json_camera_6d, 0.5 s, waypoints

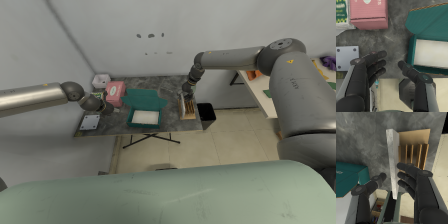R 109 -99 802, -22 54 81, 97 7 22, 24, tips 0 -22 145, 23 20 147, 0 20 147, -23 20 146. L -351 -4 716, -6 16 99, 100 8 4, 26, tips 0 23 145, 23 -20 146, 0 -21 146, -23 -21 147. Camera 751, 0 -54 -84
{"right": {"position": [0.109, -0.099, 0.802], "rotation": [-0.061, -0.837, 0.545, 0.973, 0.071, 0.219], "gripper": 0.024, "thumb": [0.000, -0.022, 0.145], "index": [0.023, 0.020, 0.147], "middle": [0.000, 0.020, 0.147], "ring": [-0.023, 0.020, 0.146]}, "left": {"position": [-0.351, -0.004, 0.716], "rotation": [0.070, -0.984, 0.162, 0.996, 0.078, 0.044], "gripper": 0.026, "thumb": [0.000, 0.023, 0.145], "index": [0.023, -0.020, 0.146], "middle": [0.000, -0.021, 0.146], "ring": [-0.023, -0.021, 0.147]}}

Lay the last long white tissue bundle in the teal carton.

{"right": {"position": [0.110, -0.087, 0.821], "rotation": [-0.047, -0.836, 0.547, 0.972, 0.088, 0.217], "gripper": 0.024, "thumb": [0.000, -0.022, 0.145], "index": [0.023, 0.020, 0.147], "middle": [0.000, 0.020, 0.147], "ring": [-0.023, 0.020, 0.146]}, "left": {"position": [-0.352, -0.004, 0.716], "rotation": [0.068, -0.985, 0.161, 0.996, 0.076, 0.044], "gripper": 0.026, "thumb": [0.000, 0.023, 0.145], "index": [0.023, -0.020, 0.146], "middle": [0.000, -0.020, 0.146], "ring": [-0.023, -0.021, 0.147]}}
